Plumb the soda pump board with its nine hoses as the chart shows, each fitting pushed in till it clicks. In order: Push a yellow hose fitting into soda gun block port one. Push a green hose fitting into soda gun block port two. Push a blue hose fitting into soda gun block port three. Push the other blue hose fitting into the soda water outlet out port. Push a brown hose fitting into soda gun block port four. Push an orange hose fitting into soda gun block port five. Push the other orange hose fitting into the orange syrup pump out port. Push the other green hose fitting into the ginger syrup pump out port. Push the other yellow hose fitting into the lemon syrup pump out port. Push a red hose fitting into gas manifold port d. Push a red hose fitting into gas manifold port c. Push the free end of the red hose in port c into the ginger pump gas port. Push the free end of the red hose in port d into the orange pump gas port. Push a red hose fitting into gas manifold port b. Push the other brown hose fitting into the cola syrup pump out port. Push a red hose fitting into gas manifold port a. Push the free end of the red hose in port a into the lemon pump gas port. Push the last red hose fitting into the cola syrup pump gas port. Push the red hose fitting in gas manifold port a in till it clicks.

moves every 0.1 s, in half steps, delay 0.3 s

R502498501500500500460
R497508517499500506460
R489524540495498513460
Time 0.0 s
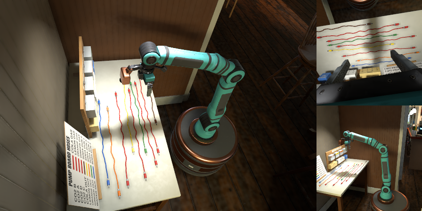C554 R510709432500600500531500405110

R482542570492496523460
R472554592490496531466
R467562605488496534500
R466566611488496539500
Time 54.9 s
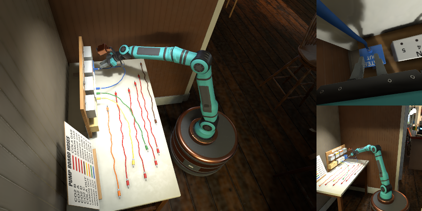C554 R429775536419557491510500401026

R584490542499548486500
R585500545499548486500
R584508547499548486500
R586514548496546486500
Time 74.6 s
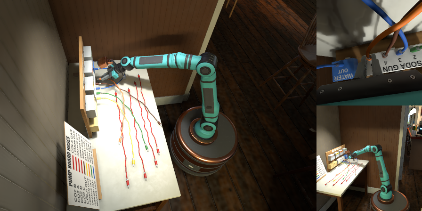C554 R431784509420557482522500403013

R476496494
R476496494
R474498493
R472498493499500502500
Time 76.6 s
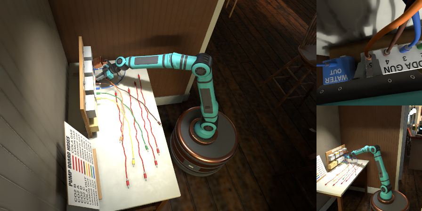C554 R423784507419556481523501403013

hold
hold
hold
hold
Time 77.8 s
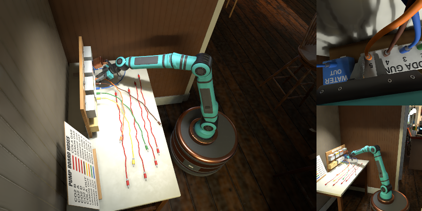C554 R423784507420557481523500403026

R568444513503490495500
R587430507502478492500
R595436477504466489500
R590450440505462487500
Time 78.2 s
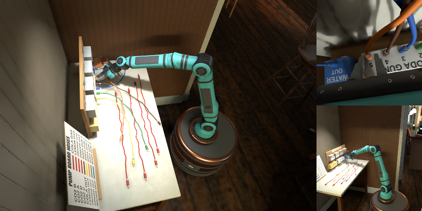C554 R427781508421558481523500403026

R578474404505458487500
R563492382505458487500
R554506370507458488500
R548512364507458488500
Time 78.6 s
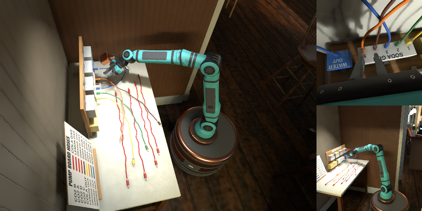C554 R442772503429563469541501409026

R548514364506458490500
R546514363508456490500
R546516363508456490500
R545514365508456490500
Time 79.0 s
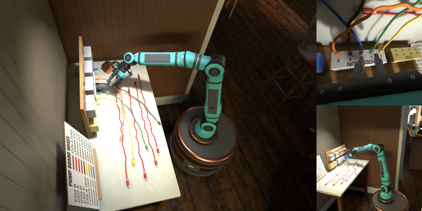C554 R451773482443570456561501421026

R547514366508458490500
R546514368509458491500
R547514366511458492500
R546514368510456494500
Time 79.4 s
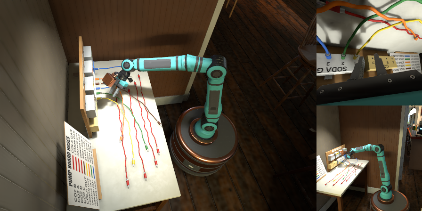C554 R458776460459575448579501438026

R546516368510456494500
R546516368510458494500
R546516368512458495500
R545518369511458497500
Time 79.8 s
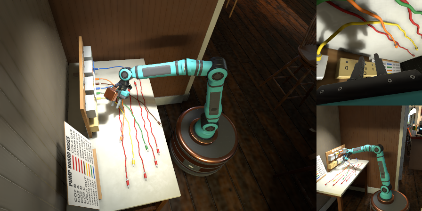C554 R466778438475580445591501459026

R544522376511458497500
R541530385510462499500
R533536408507470499500
R524540436505478498500
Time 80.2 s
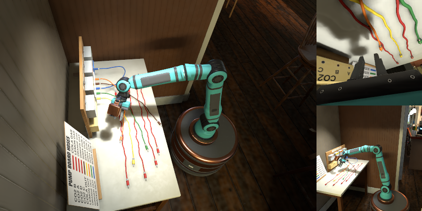C554 R474782414492585447599500486026

R513528464
hold
hold
hold
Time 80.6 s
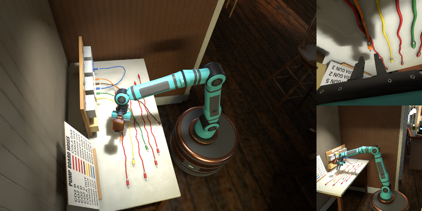C554 R478789401500587451600500500026

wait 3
R502498501
hold
hold
R501512498488504500494
R501526494476508503500
R500536491467512502500
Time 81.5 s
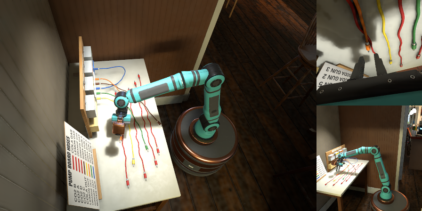C554 R478789400501587450600499501026

R500538491464512503500
R500538491464512503500
R498536495467512502500
R490526497476508503500
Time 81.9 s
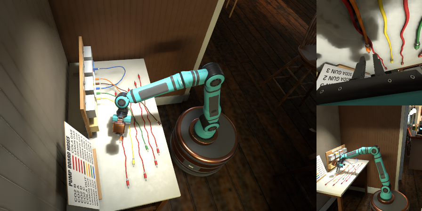C554 R478795399497578437600500495020

R483516502
R486510501
R493508501
R498506499
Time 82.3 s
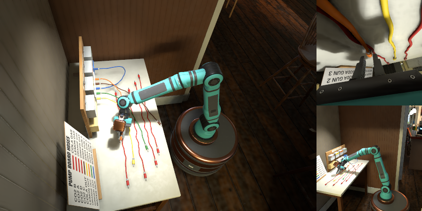C554 R477800398493567427600500490020

R501506498
hold
hold
R503500499500502500480
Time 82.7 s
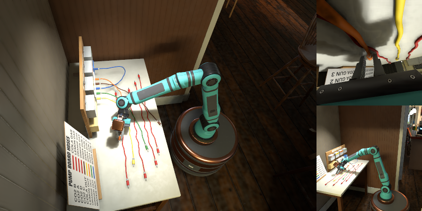C554 R475801398492567426600500490020

hold
hold
hold
R502494501
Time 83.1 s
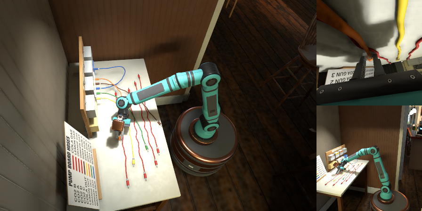C554 R475802398492567426599500490014

R502478501
R501454503500502500500
R499426518500512500500
R500410532500520500500
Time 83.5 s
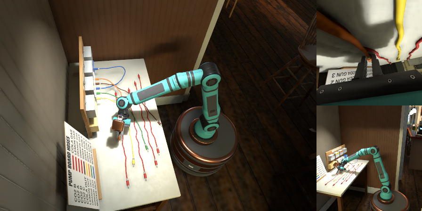C554 R475801398492567426599500489013

R501426530499518502500
hold
hold
hold
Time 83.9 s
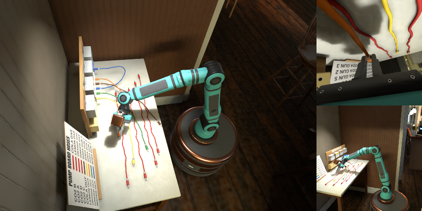C554 R475788402486567427598500481013

R502496501
hold
hold
R501464530500512500500
R499434564500524500500
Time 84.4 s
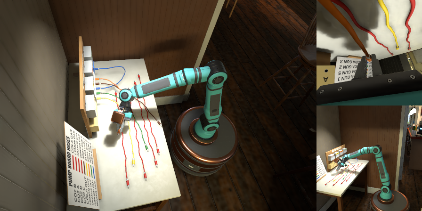C554 R475787403485566427598500480013

R500408591500532500500
R499408600502536501500
R496410603502536501500
R497412604502536501500
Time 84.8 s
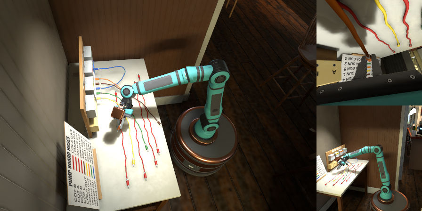C554 R475779411477566429595500470013

R497412604500536500500
R498414606500536500500
R492420612500536500500
R490426618502536501500
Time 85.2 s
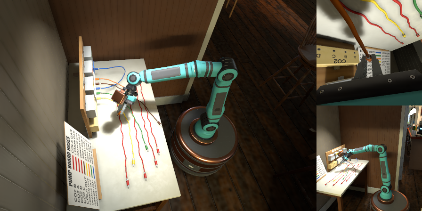C554 R474764429463566435587500450013

R482440623502536501500
R478452627502536501500
R471466630502536501500
R467476633502536501500
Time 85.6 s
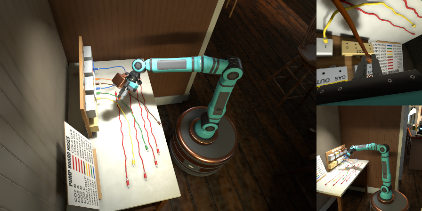C554 R472751449450566444575500433013

R465486634502536501500
R460490633500536500500
R449494629500536500500
R435498622502536501500
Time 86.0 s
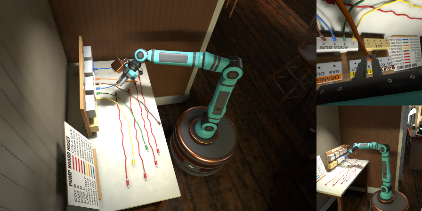C554 R467747471440566456559500419013

R414508601502536501500
R398516581503536499500
R390522553502534501500
R395522533502530501500
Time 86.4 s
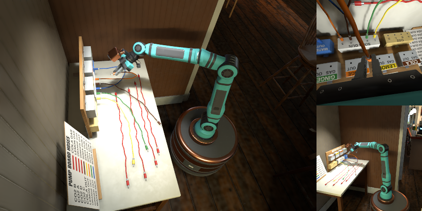C554 R457746492432566469541499409013

R415518517502520501500
R439512507502512501500
R467506502
R487502499
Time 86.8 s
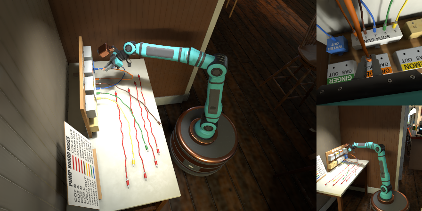C554 R439750500428567481525500403013

hold
hold
hold
hold
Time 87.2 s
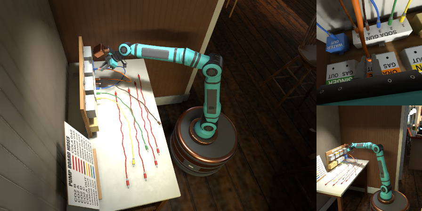C554 R434751501427567483522500403013

hold
R503496499
hold
R504494497
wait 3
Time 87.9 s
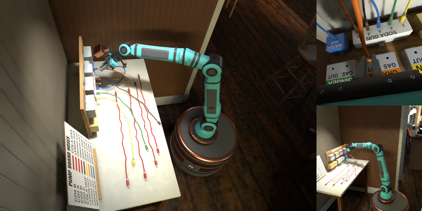C554 R434752501427567483522500403013

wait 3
R490498497501500498500
R480500496500500496500
R473500492
R473498492
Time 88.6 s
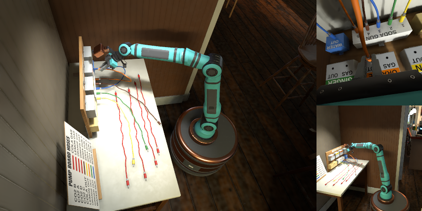C554 R434751500428567484522500403013

R477496492
R477496492
R473498492
R473500492
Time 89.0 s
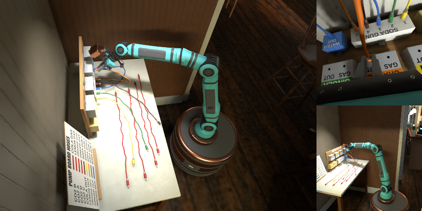C554 R429751499429568483522500403013

R481500494
R484498496502500501500
hold
R486500497
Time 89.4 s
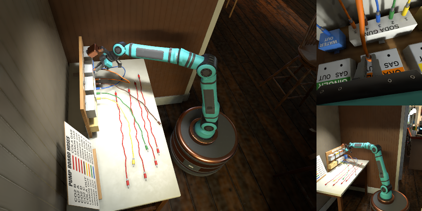C554 R427751499430569483523499403013

hold
hold
hold
R486498497499500502500
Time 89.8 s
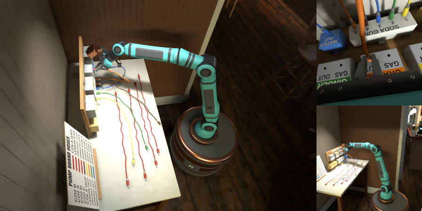C554 R427751499430570484523500403013

R486496497500500500500
hold
R486498497499500506500
R486500497500500509500
R486502497499500511500
R490502497500502509500
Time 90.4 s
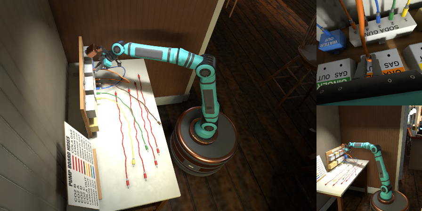C554 R426751499432571484523499403013

R493502496498500508500
R493500496500500504500
R492498498500500500500
hold
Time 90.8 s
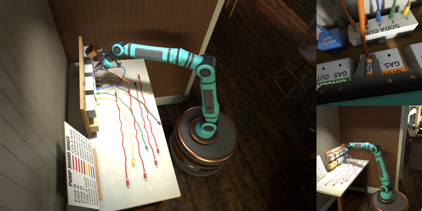C554 R426752498429568483523500403013

hold
hold
R497498498
R501498498500500504514
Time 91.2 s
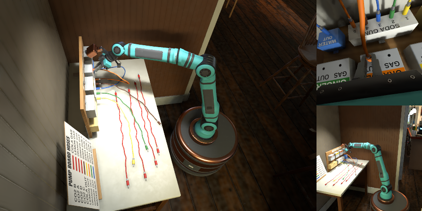C554 R426751498430569483523500403013

R503498499
R509494500
R527474506
R544458508500498500500
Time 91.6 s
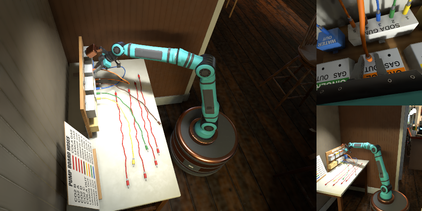C554 R425752498429569483523500403027

R569438511501488498500
R592430508502476497500
R607444480503464495500
R610470447502458492500
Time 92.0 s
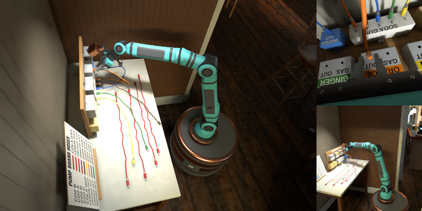C554 R431747500429569482525500403027

R601502412502456492500
R590524395504456493500
R583538384504454493500
R579544382504454493500
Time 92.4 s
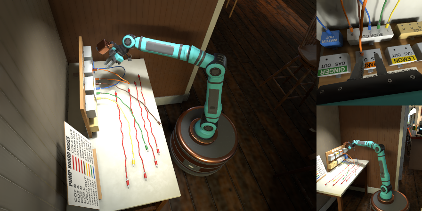C554 R448740493437571468545500411027

R578546381504454493500
R579546382504456493500
R579546382506456494500
R579544382506454494500
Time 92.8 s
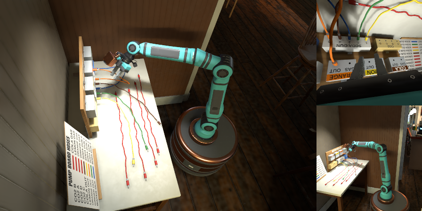C554 R462747474449574456567501426027

R578546381506454494500
R578546383506454494500
R578544383507456495500
R580546384507456495500
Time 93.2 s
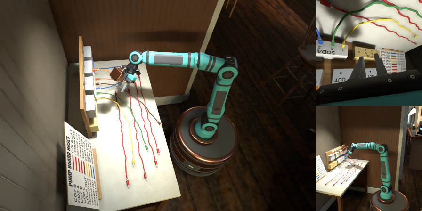C554 R474755454464577447584501445027

R578546383507454495500
R577546385506454497500
R579546386506454497500
R579546386506456497500
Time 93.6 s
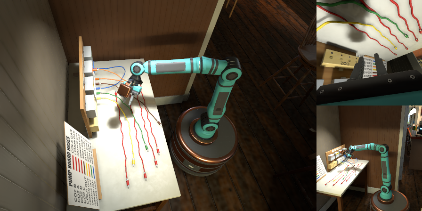C554 R487763435480580444595501468027

R578544388507456499500
R578544388507456499500
R578546388507454499500
R577548390507454499500
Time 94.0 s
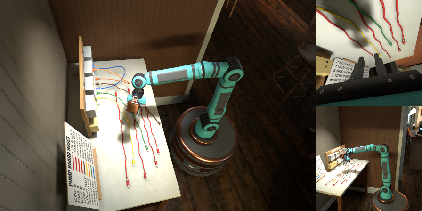C554 R500771416496583444600501494027

R573552394507456499500
R568554403506460501500
R556556424504468500500
R539550446503478499500
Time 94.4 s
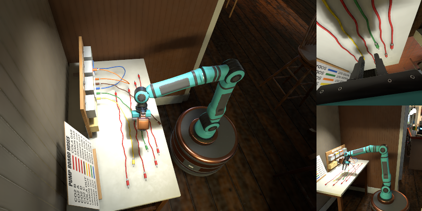C554 R512780397510585449598501520027

R521534470
R510516487500494500500
hold
hold
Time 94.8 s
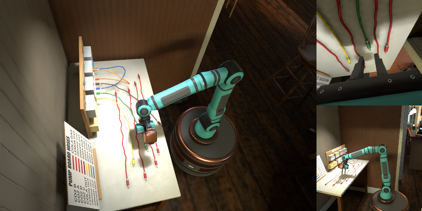C554 R519788386517587453594500534027

hold
R502498501
hold
R501498503
hold
R501498503
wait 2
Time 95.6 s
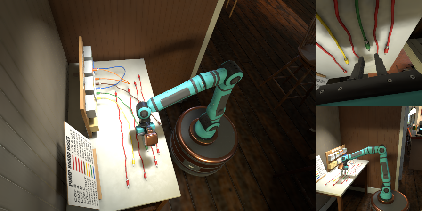C554 R520789386517587453593500536027

R502512501489500496500
R503524499477500492500
R501536498470500488500
R502536497468500487500
R503538495467500486500
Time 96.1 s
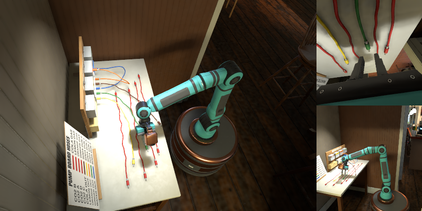C554 R520791386519584449593500536027

R502536497468500487500
R504532497477500492500
R503526499
R503516499
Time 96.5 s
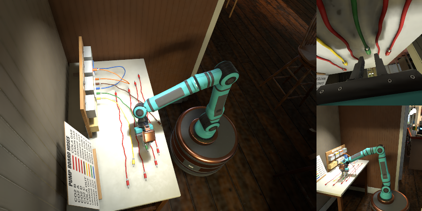C554 R520798385525571434593500536027

R502510501
hold
hold
hold
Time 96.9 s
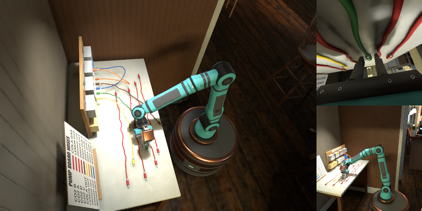C554 R520802385526567430593500536027

R502498501500500500473
hold
hold
hold
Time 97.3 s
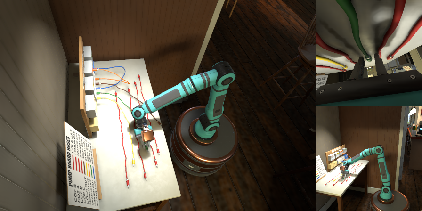C554 R520802385526567430593500535014

R500486500
R500466500500502500500
R495438513500508500500
R483412534500520500500
R471402560500528500500
